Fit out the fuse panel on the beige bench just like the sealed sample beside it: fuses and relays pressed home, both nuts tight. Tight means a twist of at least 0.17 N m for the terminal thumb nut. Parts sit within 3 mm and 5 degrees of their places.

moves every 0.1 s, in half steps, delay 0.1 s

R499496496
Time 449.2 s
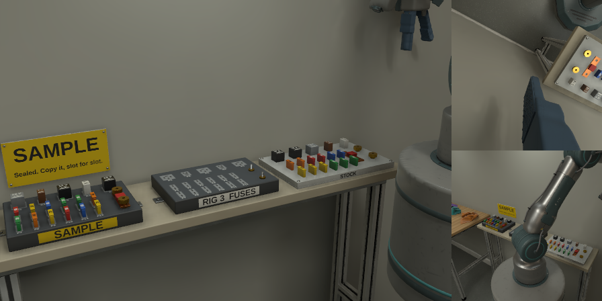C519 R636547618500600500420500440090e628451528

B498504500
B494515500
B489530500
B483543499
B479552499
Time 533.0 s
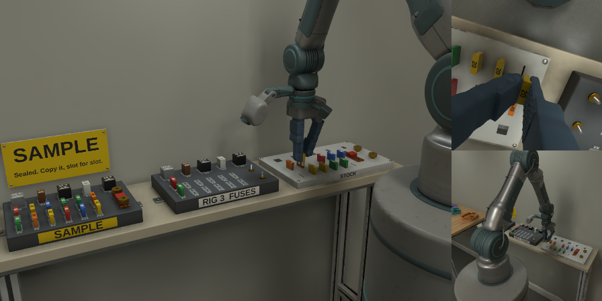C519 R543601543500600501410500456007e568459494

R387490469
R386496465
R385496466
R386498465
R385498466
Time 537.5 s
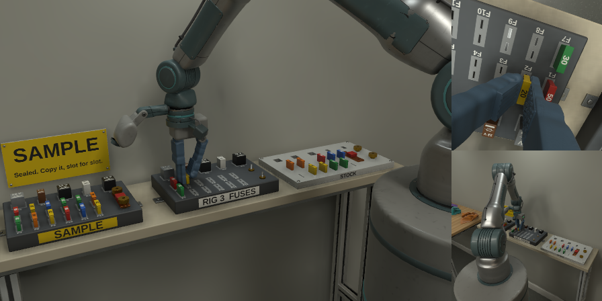C519 R476610524500600500410500456007e531479484

R502522499
R503522500
hold
hold
hold
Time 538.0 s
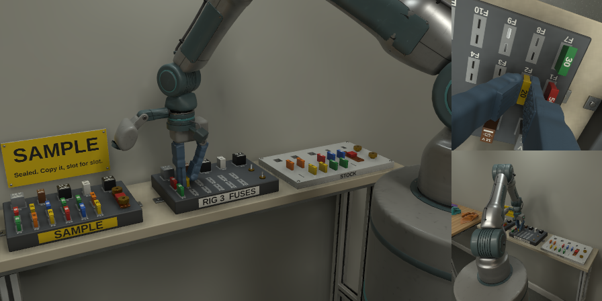C519 R476612524500600500410500456007e531480484

R502504499
R502498499500500500510
R502498499500500500506
hold
hold
hold
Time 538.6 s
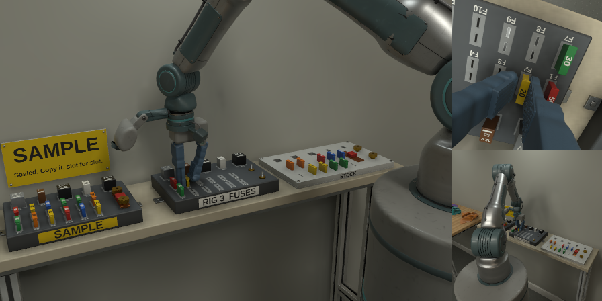C519 R475612524500600500410500456013e531480484

hold
hold
R502458499
R502426499
R507432502
R523472508
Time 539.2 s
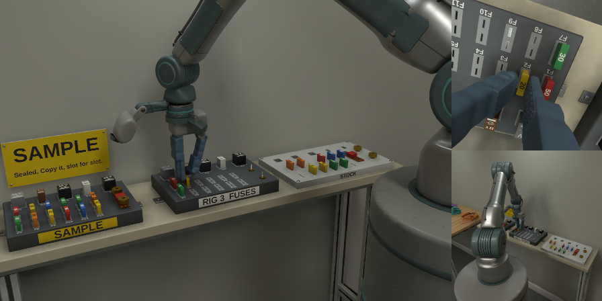C519 R475603524500600500410500456013e534474482

R551498525
R577500537
R598496544
R603496545
R602496546
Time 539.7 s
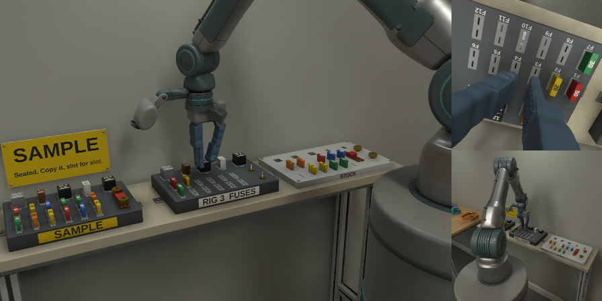C519 R491602532500600500410500456013e544469487

R599498546
R599498546
R599498546
R601498545
R601496545
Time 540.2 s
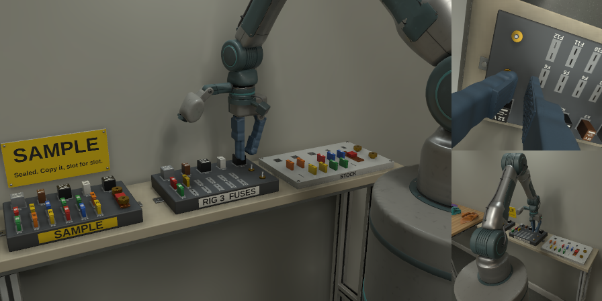C519 R516602544499600500410499456013e556466494

R601498545
R599500546
R598510544
R594520542
R575530534
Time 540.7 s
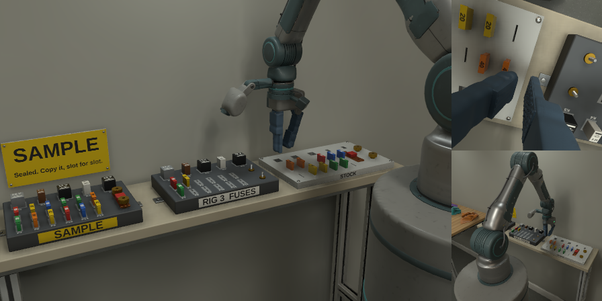C519 R541603557499600500410499456013e569466502

R554530525
R526520511
R508506501
hold
hold
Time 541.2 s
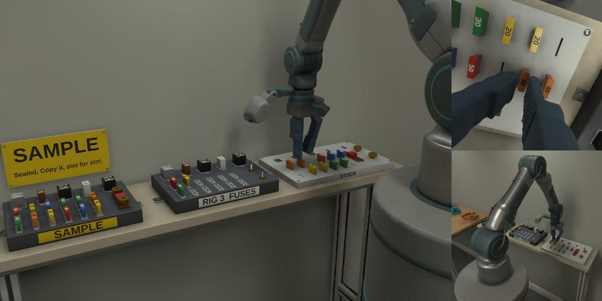C519 R551609561500600500410500456013e572469506

hold
hold
hold
R498498497
hold
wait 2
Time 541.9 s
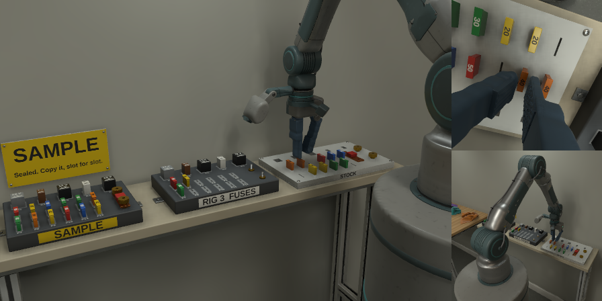C519 R550609561500600500410500456013e572469506

R500500497
R500508497
R500526497
R502538499
R503532498
R504514499
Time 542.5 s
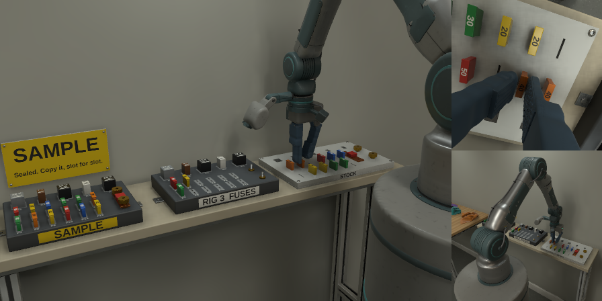C519 R550615561500600500410500456013e571473509

hold
R502498499
R499498498500500500487
hold
hold
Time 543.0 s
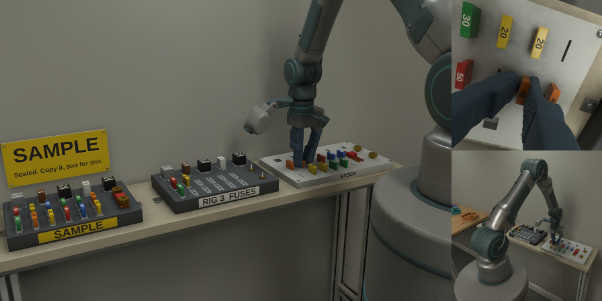C519 R551616561500600500410500456010e571473510

hold
hold
hold
R500452497
R495412494
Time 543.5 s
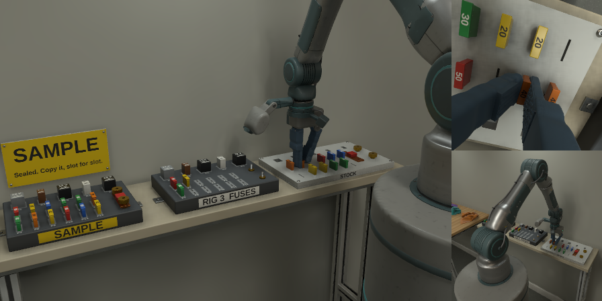C519 R551614561500600500410500456007e571472508

R472406479
R445442459
R419474445
R408492437
R405498433
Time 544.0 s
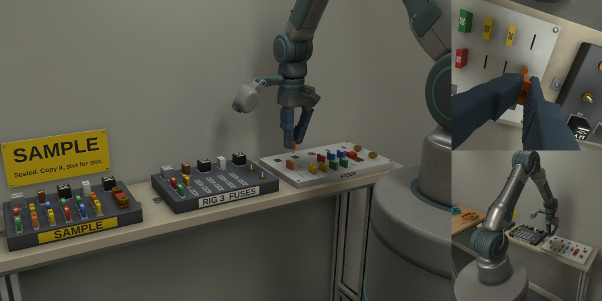C519 R539600553501600500410501456007e566463497

R405498433
R407496435500500503500
R405498436
R405498436
R404498435
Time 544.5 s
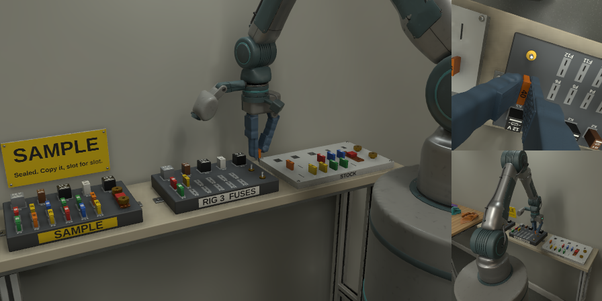C519 R515600537500600501410500456007e553463488

R407498435
R407498435
R406498438
R409500438
R423512447
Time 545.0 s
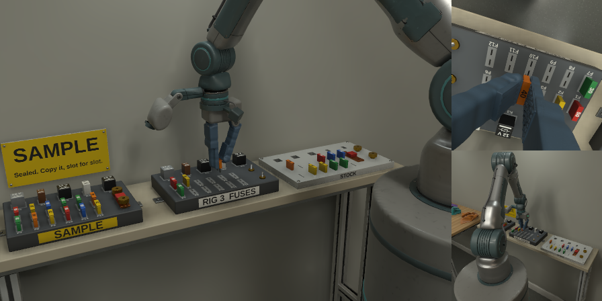C519 R491600521500600500410501456007e540466479

R443524460
R472534479
R491532492
R502518499
R503504500
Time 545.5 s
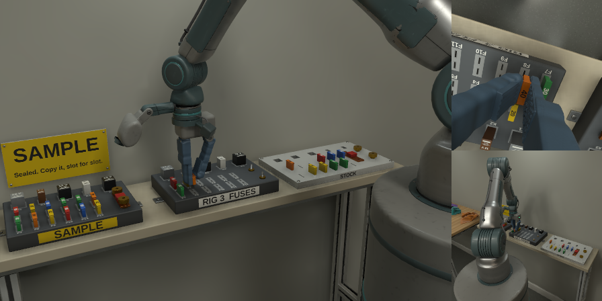C519 R480608513500600500410500456007e534472478

hold
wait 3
R506498501
R507498502
hold
hold
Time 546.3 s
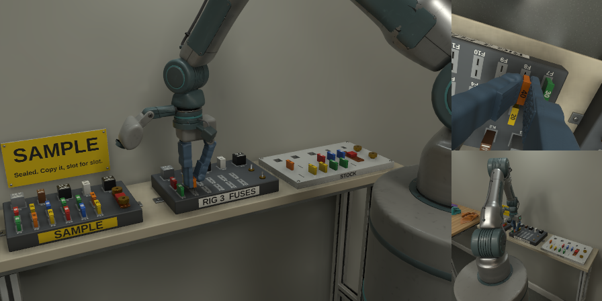C519 R481608514500600500410500456007e534472478

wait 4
R502498499
R500502497
R500510497
R502514499
R503510500
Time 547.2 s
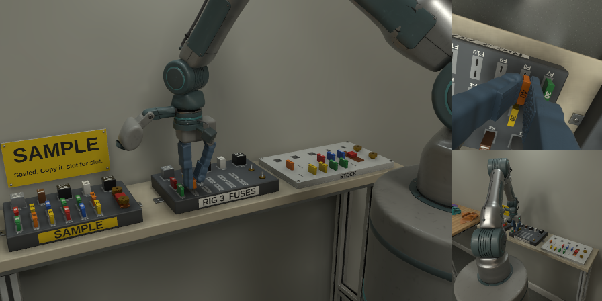C519 R481609514500600500410500456007e533473478

hold
hold
hold
hold
R502512499
R502522499
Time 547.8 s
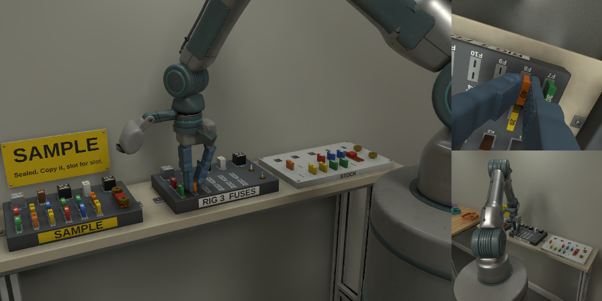C519 R481610514500600500410500456007e533474479

R502522499
hold
hold
hold
R502504499
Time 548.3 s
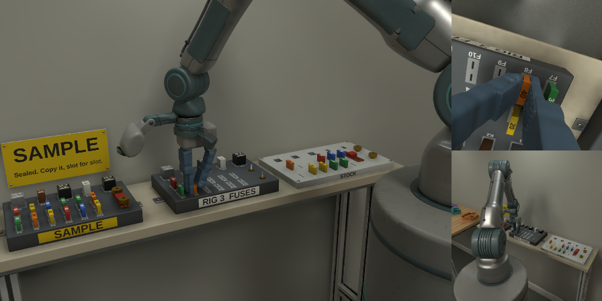C519 R481612514500600500410500456007e532475479

R502498499500500500510
R502496499500500500506
hold
hold
hold
hold
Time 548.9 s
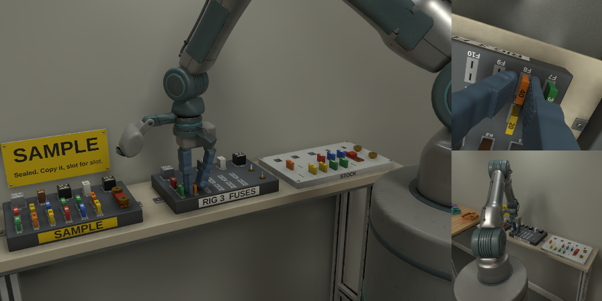C519 R481612514500600500410500456013e532474479

hold
hold
R502458499
R502426499
R512432506
R535474516
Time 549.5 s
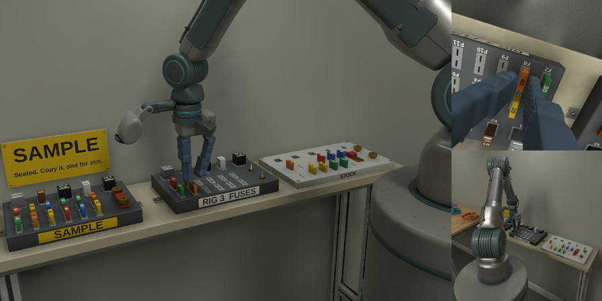C519 R482602514499600501410500456013e536468477

R563498538
R588500551
R604496559
R607496560
R603498561
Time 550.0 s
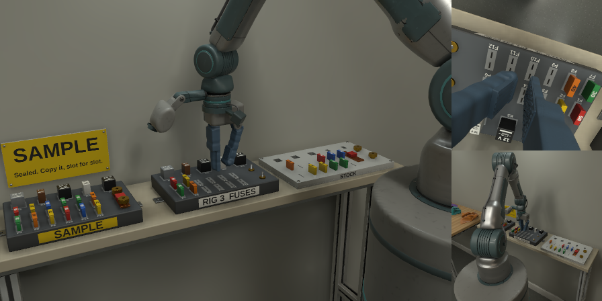C519 R502602527499600500410499456013e547464484

R603498561
R603498561
R604496559
R604498559
R603498561
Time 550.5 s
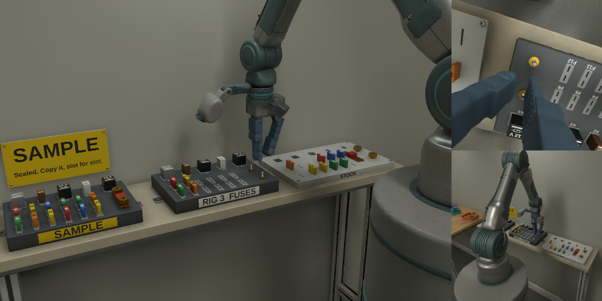C519 R527602543499600500410499456013e561462493

R603498561
R603498561
R603498561
R601498559
R603498558
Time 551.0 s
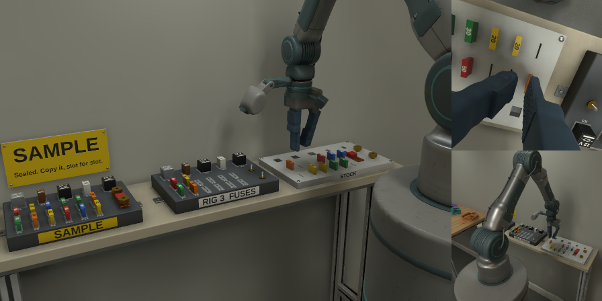C519 R555602560499600500410499456013e575463502

R601500559
R601508559
R597520557499500498500
R580528547
R557530533
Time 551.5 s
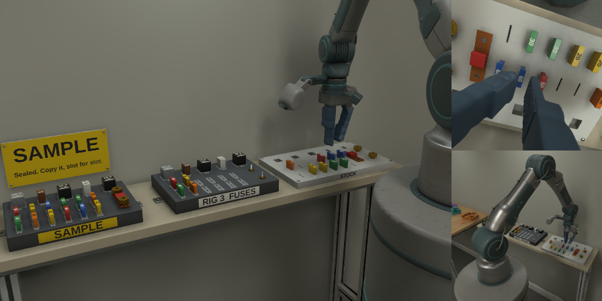C519 R579607575499600499410498456013e588470511

R529520516
hold
hold
hold
hold
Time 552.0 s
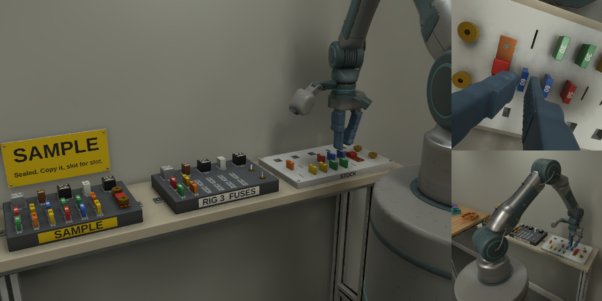C519 R581609576500600499410499456013e589472514

hold
R496496495
hold
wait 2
R500504497
R502512496502500499500
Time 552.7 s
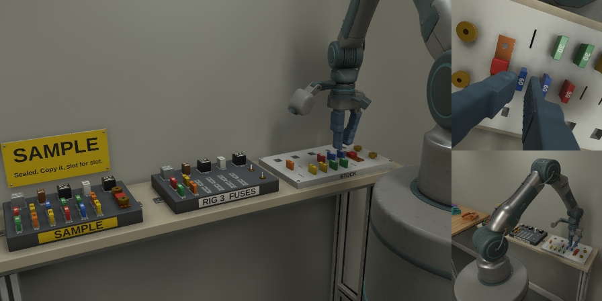C519 R581609576500600500410499456013e589472514

R503528498
R502538499
R502532499
R503514500
R503500500
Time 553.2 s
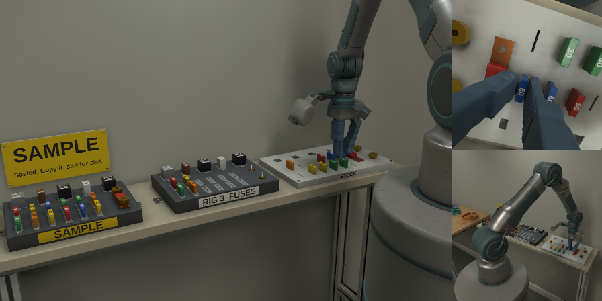C519 R581616576500600500410500456013e589476517

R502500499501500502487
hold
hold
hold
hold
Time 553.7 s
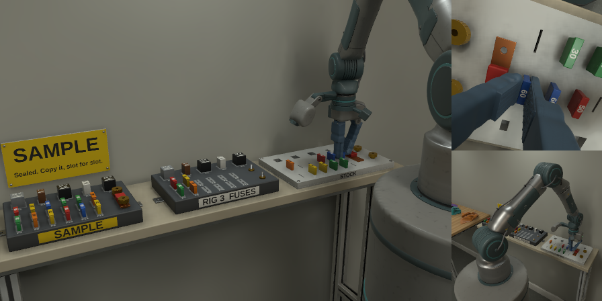C519 R582616576500600500410500456007e589477517

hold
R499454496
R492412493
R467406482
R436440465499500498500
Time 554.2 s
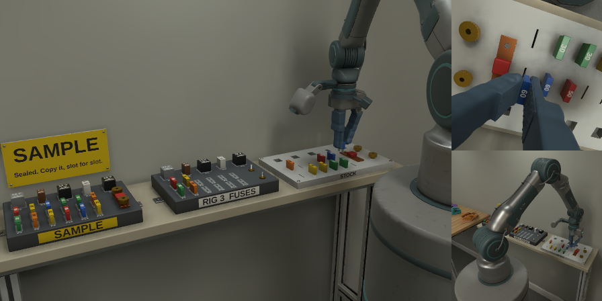C519 R578602574499600501410500456008e589468510

R412474456
R399490451
R396498448
R395498446
R395498446
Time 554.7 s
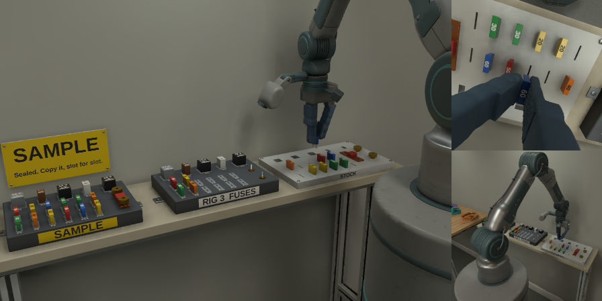C519 R555601563501600500410501456007e576464503

R396496448
R396496448
R395496449
R395498449
R396498448
